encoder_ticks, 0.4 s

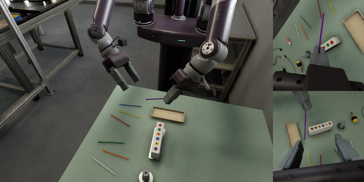R joints 0 42 10 80 66 50 43, 597 -31 240, 26 70 -67, 96 -10 26, 74. L joints 4 39 14 83 -126 -38 0, 597 120 202, 33 -47 -82, -63 53 -56, 3. Torso joints 791. Camera 1021 195 654, -65 -31 -69, -40 92 -4
2045,2530,2166,2958,2797,2613,2542,74,2099,2490,2207,2992,617,1621,2052,3,791

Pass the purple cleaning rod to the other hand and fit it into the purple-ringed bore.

2048,2574,2131,2898,2768,2592,2668,87,2072,2531,2183,2925,517,1662,1984,0,791
